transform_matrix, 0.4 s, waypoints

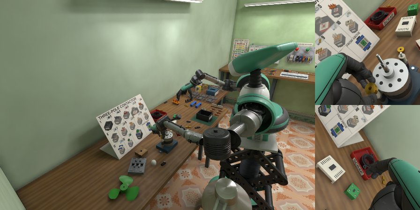R 494 -170 1007, 1 0 -100, 94 34 0, 88, tips 15 -5 125, 24 98 125, 7 98 126, -10 40 66, -21 39 59. L 508 233 919, -4 -18 -98, -79 61 -8, 16, tips 15 -31 124, 25 -62 126, 6 -61 125, -10 -43 56, -22 -42 51. Base. Camera 112 1028 1578, 42 -79 -44, -89 -45 -4
right matrix: -0.341 0.940 0.005 0.494 0.940 0.341 -0.002 -0.170 -0.004 0.004 -1.000 1.007; gripper: 0.088; thumb: 0.015 -0.005 0.125; index: 0.024 0.098 0.125; middle: 0.007 0.098 0.126; ring: -0.010 0.040 0.066; little: -0.021 0.039 0.059
left matrix: -0.612 -0.790 -0.039 0.508 -0.773 0.609 -0.177 0.233 0.164 -0.078 -0.983 0.919; gripper: 0.016; thumb: 0.015 -0.031 0.124; index: 0.025 -0.062 0.126; middle: 0.006 -0.061 0.125; ring: -0.010 -0.043 0.056; little: -0.022 -0.042 0.051
base: 0.000 0.000 0.000

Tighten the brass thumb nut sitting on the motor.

right matrix: -0.341 0.940 0.006 0.493 0.940 0.341 -0.003 -0.170 -0.005 0.004 -1.000 1.008; little: -0.021 0.040 0.059
left matrix: -0.986 -0.164 -0.035 0.508 -0.155 0.969 -0.190 0.234 0.065 -0.182 -0.981 0.920; gripper: 0.001; thumb: 0.015 -0.043 0.120; index: 0.022 -0.049 0.122; middle: 0.006 -0.052 0.121; little: -0.021 -0.042 0.051
